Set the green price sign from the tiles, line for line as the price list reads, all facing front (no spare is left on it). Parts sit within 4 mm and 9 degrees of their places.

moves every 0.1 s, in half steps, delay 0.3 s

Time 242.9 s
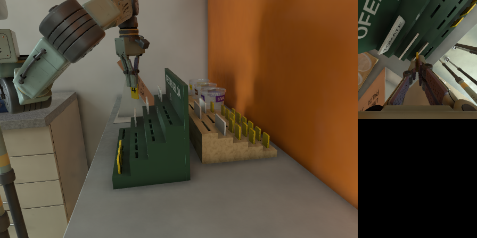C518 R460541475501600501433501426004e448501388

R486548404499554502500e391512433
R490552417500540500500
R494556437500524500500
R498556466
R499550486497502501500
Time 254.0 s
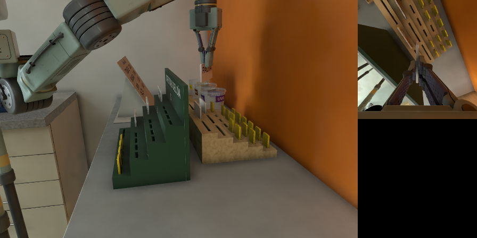C518 R519522454501600500588499453004e453495402

R432478531501562503500e484488492
R427484530501562503500e496504488
R425492527501562503500e505516484
R425500522500562500500e503518483
R425506519500562500500e499514483
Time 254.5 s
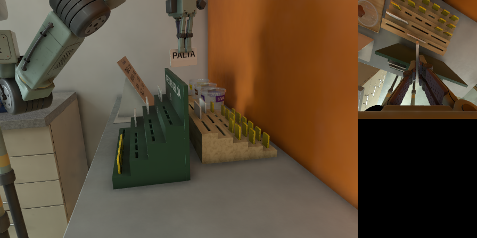C518 R503513463501600500553499415004e448488401

R424514517501562503500e500516481
R425522515501562503500e503518480
R427530511501562503500e495514478
R431536509501562503500e490512478
R430546506501564503500e494518475
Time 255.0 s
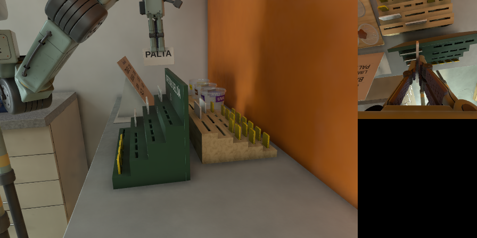C518 R481513470501600500492500400004e448492397

R437552503502562501500e501528475
R442562502502562501500e491518473
R446570500501562503500e485512472
R452578498501562503500e488518474
R459584498502562501500e485516474
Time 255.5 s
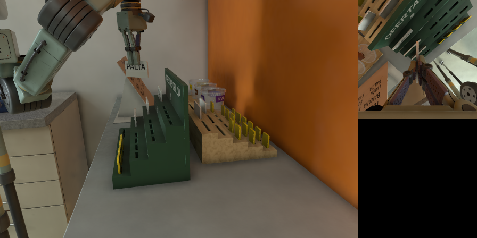C518 R462523473501600500439500421004e447496390

R467592496502560501500e489518477
R478592498500552500500e495516481
R485592498500538500500e497514486
R494582499500520500500e502516489
R498566499e504514493
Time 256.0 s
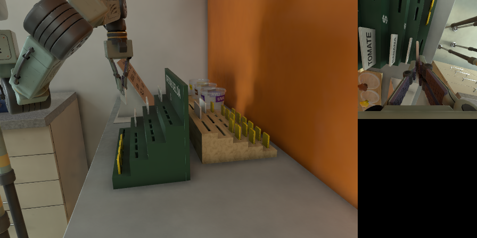C518 R450545472500600500406500467004e443500384

R500552500e501506494
R500540500e498498496
R500528500e497496498
R500514500e498498499
R500504500e500498500
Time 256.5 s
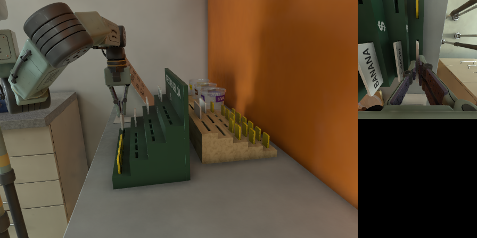C518 R448566472500600500401500484004e443503382

Re499498497
hold
R500500500
R500502500
R500504500502500501500
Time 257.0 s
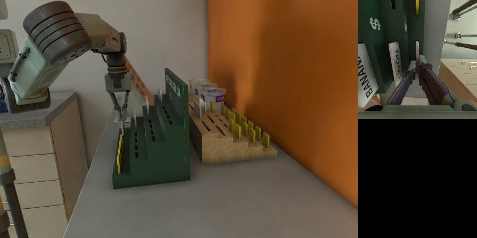C518 R448570472500600500401500484004e443502382

R500508500
R500510500
R500510500
R500510500e497494501
R498510499e496492502
R498510499e497494501
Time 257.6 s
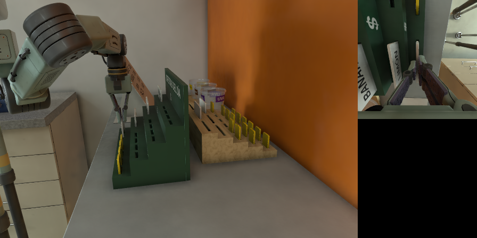C518 R448571472500600501401500484004e443503382

R500512500e499496502
R500512500e499496502
R500510500e499496502
R500510500e499496502
R500508500
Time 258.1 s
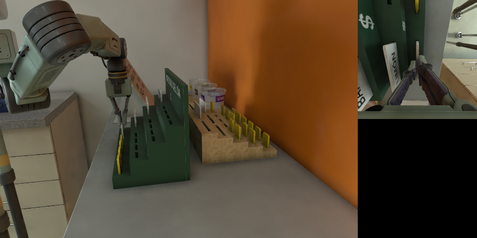C518 R448574472500600501401500484004e443502382

R500500500
hold
hold
hold
hold
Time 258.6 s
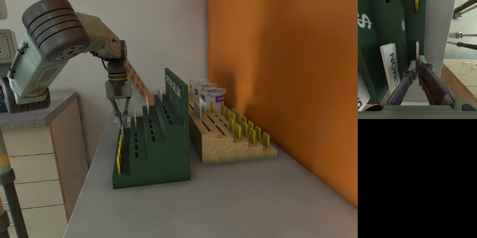C518 R448576472500600500401500484004e442501383

hold
R500500500500500500510
hold
hold
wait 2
R500496500
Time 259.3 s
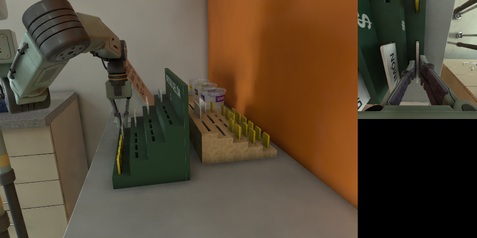C518 R448576472500600500401500484014e442501383

R500488500e501504498
R500474500e503512495
R502458501500496500500e501510494
R503438499500488500500e497500498
R507418500500474500500e497496501
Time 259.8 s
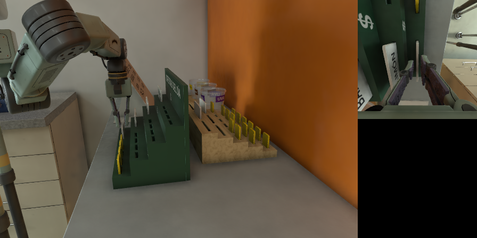C518 R448574472500600500401500484016e442501382

R513408501500456500500e507500507
R523406505500444500500e520506517
R532410506498438499500e529510522
R541416506498436499500e525500527
R548428506498438499500e524494529
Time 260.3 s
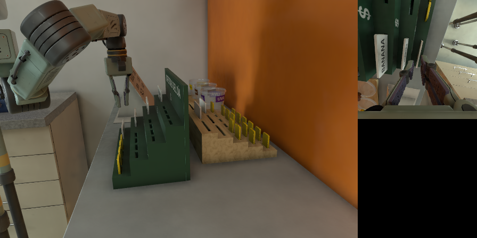C518 R450554472500600501408501461016e442502382

R552434506498438499500
R559442508498436499500
R565452509498438499500e529504537
R569458510498438499500e519492533
R570466508499438497500e512484531
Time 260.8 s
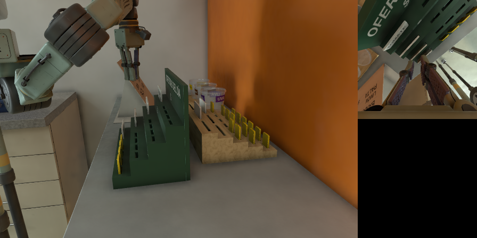C518 R462533474500600501445501417016e450503388

R574472510499438497500e512484531
R576480510499438497500e512486531
R579488509499436497500e518496535
R579496509499438497500e515494533
R580504512499438497500e517498534
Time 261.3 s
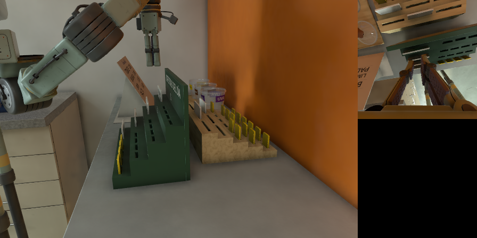C518 R481523476500600501499501400016e455501398

R581508510499438497500
R581518510499438497500
R579526509499436497500e518510532
R577532508499438497500e513504532
R577536508500438496500
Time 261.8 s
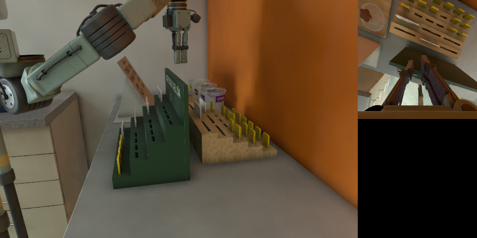C518 R502523478500600500554500416016e460501407

R576546510499438497500
R575554508499438497500
R573560507499436497500
R573562507499438494500
R575562508498442496500
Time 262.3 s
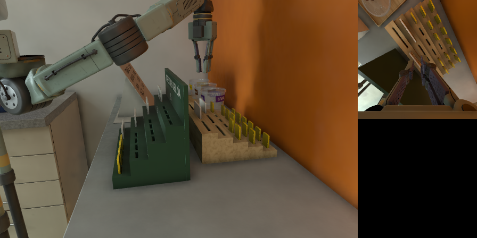C518 R522532480500600501591500459016e466506417

R572556509499452497500
R566542508499466497500
R555524506499482497500
R542508505
R528502503
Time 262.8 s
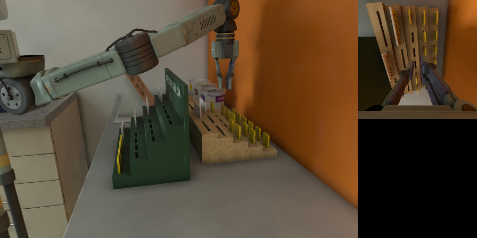C518 R541548482500600501600500508016e472515429

R515500502
hold
R502500501499500497500
hold
hold
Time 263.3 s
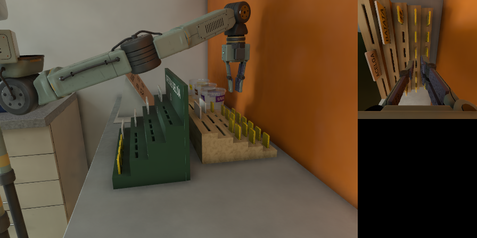C518 R549550483501600501599499513016e473516441

hold
R497500505 B500500498
R493500512500498500500 B501500496
R490500517500496500500 B502500493
R487500525500496500500 B503500491
R484500530500496500500 B503501489
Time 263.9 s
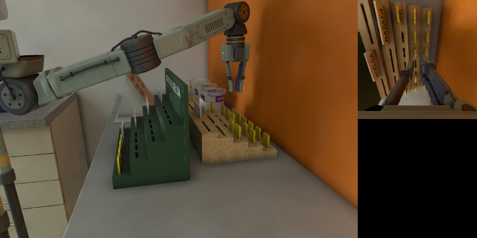C518 R549550483502600500599498513016e473516440

R481500535500494500500 B503501487
R479500541500494500500 B504501485
R474500545502494501500 B505500483
R472500551502492501500 B505500481
R472500553500492500500 B505501479
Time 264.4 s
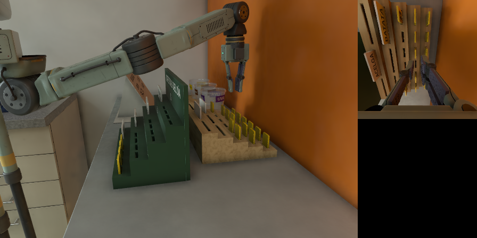C518 R549550484502600500599498514016e475516437

R469500556500492500500 B505501479
R468500560500490500500 B506501478
R467500560500490500500 B506501477
R466500559499490502500 B506501476
R464500563499490502500 B506501476
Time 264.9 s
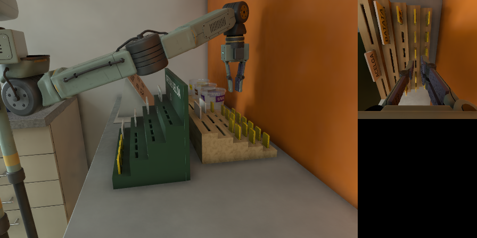C518 R549549484502600500599498513016e479516431

R466500562502492501500 B507501477
R467500562502492501500 B507501477
R467500560500490500500 B506501477
R468500556500490500500 B505500478
R469498555500492500500 B505500479
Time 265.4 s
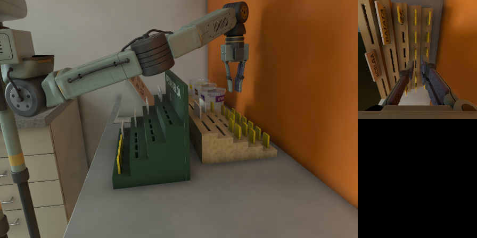C518 R549549484502600500599498514016e483516426

R472500550500492500500 B505501480
R474502546500492500500 B505501482
R477500544502494501500 B505501484
R480500538502494501500 B504501485
R481500532500496500500 B503500487
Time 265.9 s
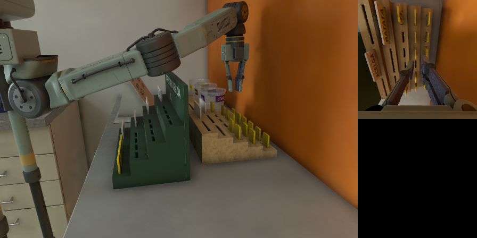C518 R549550484502600500599498514016e487515422

R485500527500496500500 B503500489
R489498522500496500500 B502500492
R493500515 B501501494
R494500509 B501500497
R497500503
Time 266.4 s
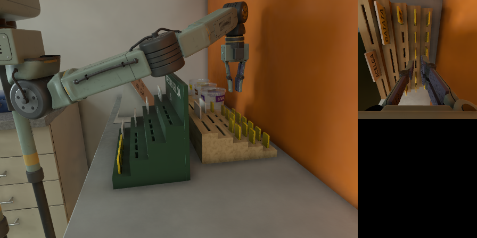C518 R549550484502600500599498513016e490515419

hold
hold
hold
R512492501
R526484501
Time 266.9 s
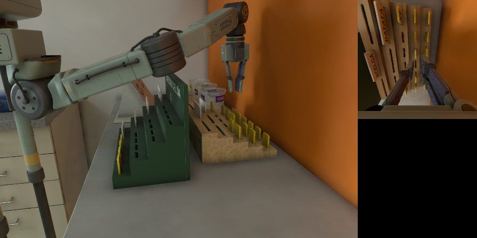C518 R549550484502600500599498513016e490515419

R534480505
R536482504
R530492502
R520504502
R514512503
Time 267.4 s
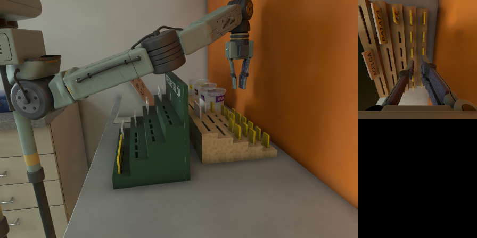C518 R552547484502600500599498513016e490514424

R510516502
R504520501
R500522500500500500500
R500514500
hold
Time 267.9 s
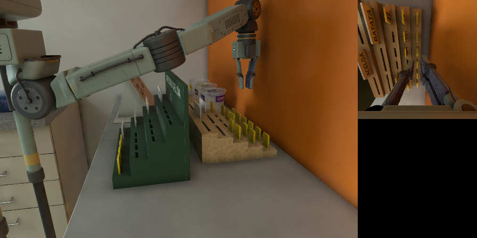C518 R559548485502600500599498513016e490514431

hold
hold
R500500500e498492500
Re494478499
Re490466500
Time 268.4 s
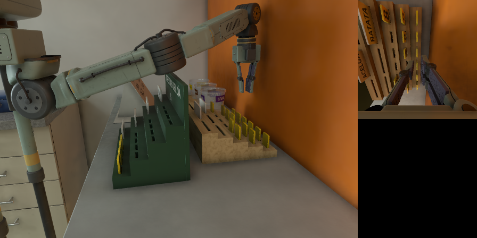C518 R559551485502600500599498513016e491515430

Re487462501
Re487464503
Re486464507
Re486466509
Re485466511
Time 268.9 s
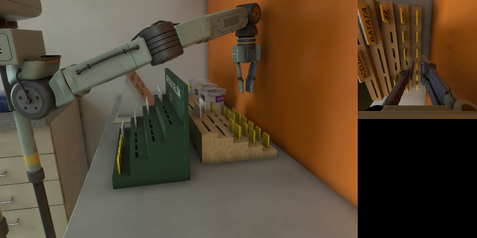C518 R559551485502600500599498513016e489509430

Re485468515
Re485472515
hold
hold
hold
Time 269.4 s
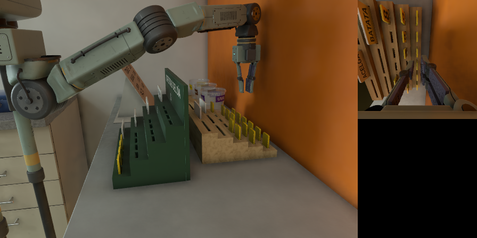C518 R559551485502600500599498513016e485500432

R500514498
R500530500e509514486
R500544500e514524481
R500552500e515530477
R500560500e518538475
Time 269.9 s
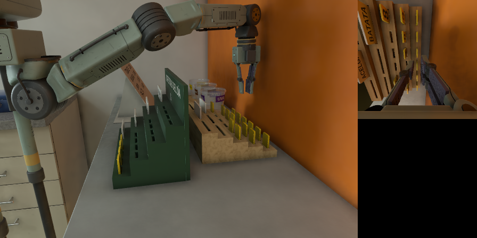C518 R559553485502600500599498513016e484499433

R500562500e517538477
R500560500
R500550500
R500542500
R500534500
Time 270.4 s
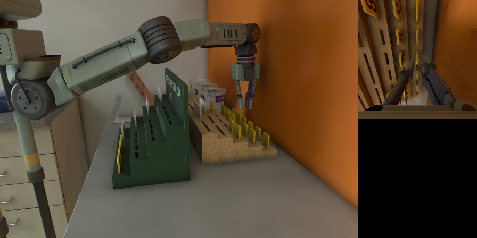C518 R559566485502600500599498513016e488507427

R500526500
R500518500
R500508498
hold
R500500500
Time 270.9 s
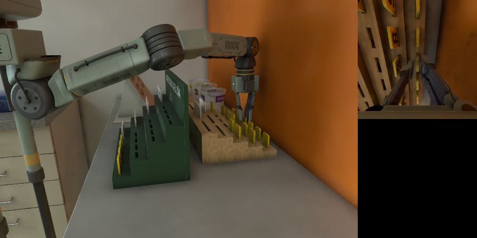C518 R559577485502600500599498513016e490512425

hold
R500500500500500500484
R500500500
hold
hold
hold
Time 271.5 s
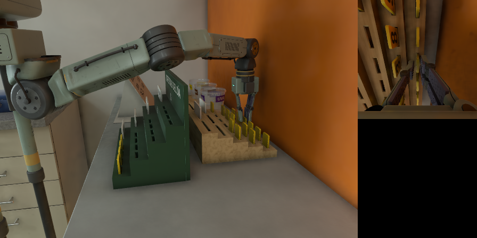C518 R559578485502600500599498513012e490512425

hold
hold
hold
hold
R500498500
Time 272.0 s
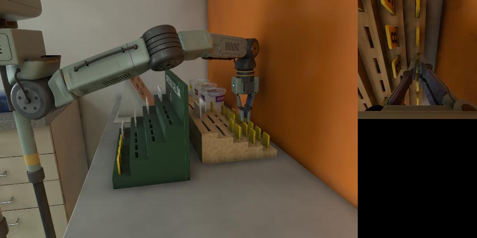C518 R559578485502600500599498513004e490512425

R500492500
R500478500
R500462500
R500440500
R498422500500502500500
R488414491500514500500e489474494
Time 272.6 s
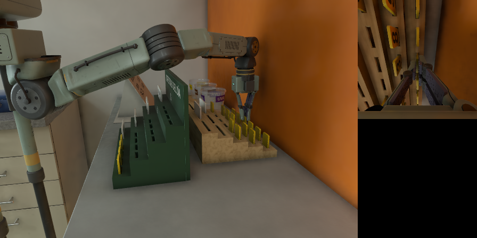C518 R559576485502600500599498513004e489511425

R476418479500528502500e491480476
R464420466500544502500e487478454
R454426464500556500500e483476445
R447432462500562500500e480478441
R447440462502562502500e481486443
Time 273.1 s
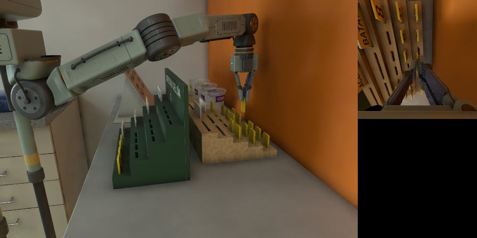C518 R556556483502600500600498503004e487505424

R445446462502562502500e479484444
R445452462502562502500e480486449
R445454462502562502500e478488450
R445456462502564502500e473482453
R445460462502564502500e475488454
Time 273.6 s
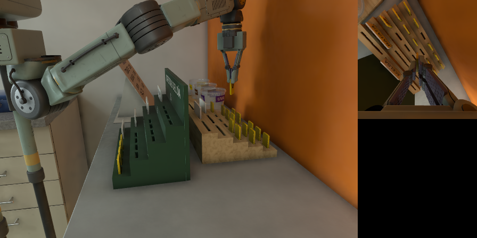C518 R543538473503600500587498450004e481499408

R447462462502562502500e473488455
R447466460502562502500e466480456
R446466458502562502500e468490457
R446468456500562502500e466490456
R446472456502562502500e460484457
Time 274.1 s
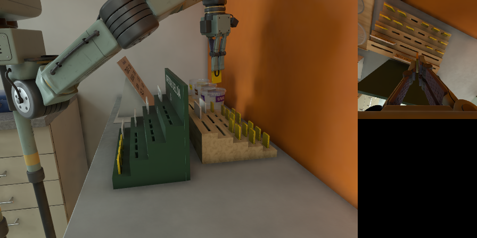C518 R528527462503600501545499411004e474495394

R446474454502564502500e462492455
R447476450502564502500e460496455
R450478447502562502500
R450480445502562502500
R449484440502562502500e450502455
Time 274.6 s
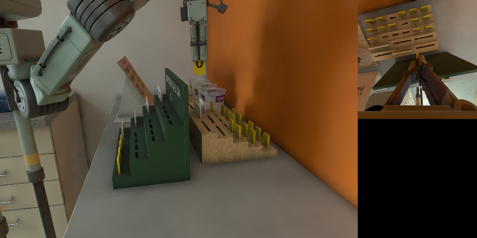C518 R513518450503600500488501401004e464492382

R452490437502562502500e455514452
R460498430502560502500e460524449
R461504424502564502500e458532446
R466518417502564502500e459542444
R478532420502560502500e449536450
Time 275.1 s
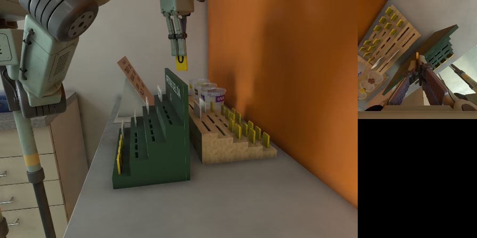C518 R500513435503600500436503423004e449490369

R489552426502558502500e442530455
R497566436502552502500e447530460
R500570459500530500500e459522471
R502570482e472518480
R501560496
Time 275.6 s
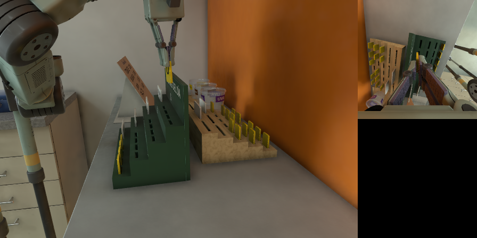C518 R493520414503600501404503471004e436500355

R500548498500500500500
R500532500
R500522500
R500512500
hold
